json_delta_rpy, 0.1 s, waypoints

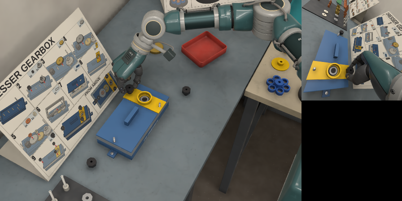R 621 -167 77, 0 -1 -100, 42 91 -1, 12, tips 17 28 124, 15 65 125, 6 45 63, -10 42 56, -22 42 51. Base. Camera 171 486 1043, 30 -53 -79, -87 -50 0

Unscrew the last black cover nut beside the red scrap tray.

{"arm": {"position": {"x": 0.4, "y": 0.5, "z": 0.8}, "rotation": {"roll": 0.9, "pitch": 0.2, "yaw": 27.0}, "grip": 0.00, "thumb": {"thumb_x": -0.4, "thumb_y": 17.9, "thumb_z": -5.3}, "index": {"index_x": 2.3, "index_y": -14.1, "index_z": -4.5}, "middle": {"middle_x": 0.0, "middle_y": 0.1, "middle_z": 0.0}, "ring": {"ring_x": -0.1, "ring_y": 0.6, "ring_z": -0.6}, "little": {"little_x": 0.6, "little_y": -1.0, "little_z": 0.9}}, "base": {"forward": 0.0, "left": 0.1, "turn_left": 0.0}}
